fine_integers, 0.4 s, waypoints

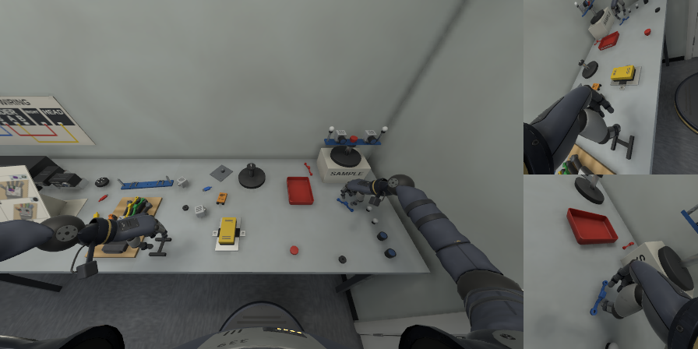R 562 -382 44, 0 0 -100, 79 61 0, 14, tips 15 26 124, 15 68 125, 6 43 74, -10 40 66, -22 39 59. L 340 330 143, 0 0 -100, -65 76 0, 14, tips 15 -27 124, 16 -67 126, 6 -44 74, -10 -40 66, -21 -39 59. Base. Head 0 48. Camera 129 0 690, 67 0 -74, 0 -100 0
56195,-38155,4352,-13888,-28164,40,1439,1457,2629,12394,1488,6808,12507,646,4327,7377,-980,4015,6568,-2167,3948,5902,33951,32985,14294,10805,-29492,66,1361,1489,-2678,12399,1553,-6710,12553,622,-4368,7434,-962,-4023,6625,-2095,-3937,5939,0,0,0,-3,8362

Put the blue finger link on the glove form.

56132,-38160,2737,-13887,-28164,38,1434,1477,2705,12395,1475,6804,12503,633,4361,7319,-982,4020,6581,-2151,3947,5905,33983,33036,14268,10808,-29491,70,1317,1503,-2687,12405,1541,-6643,12549,602,-4314,7354,-965,-4031,6597,-2153,-3934,5874,0,1,1,-7,8355
